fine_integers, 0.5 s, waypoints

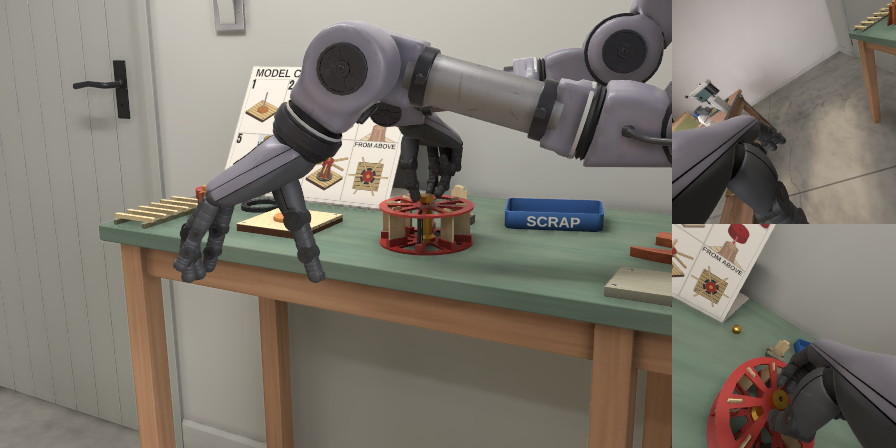R 521 -318 905, 1 0 -100, -46 -89 -1, 30, tips 15 24 124, 23 70 125, 5 69 125, -11 40 66, -27 37 59. L 589 235 947, 0 0 -100, -100 0 0, 96, tips 15 12 123, 26 -105 124, 5 -106 125, -16 -106 122, -40 -102 103. Base. Camera 297 950 1190, 27 -93 -25, -96 -28 -3
52131,-31771,90487,-30437,7443,-205,3045,1535,2440,12378,2259,7042,12482,500,6928,12496,-1129,3993,6585,-2699,3730,5915,58943,23489,94731,-22206,22202,-1,9600,1505,1198,12309,2592,-10543,12444,500,-10619,12530,-1612,-10636,12167,-3972,-10202,10318,0,0,0

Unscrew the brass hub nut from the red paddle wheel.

52030,-31960,90568,-26679,16694,-11,1799,1540,2929,12378,2157,6265,12482,500,6220,12503,-1135,4009,6550,-2736,3764,5868,58921,23485,94714,-22216,22213,5,9600,1500,1198,12309,2592,-10542,12444,500,-10619,12530,-1612,-10636,12167,-3972,-10202,10318,0,-2,0
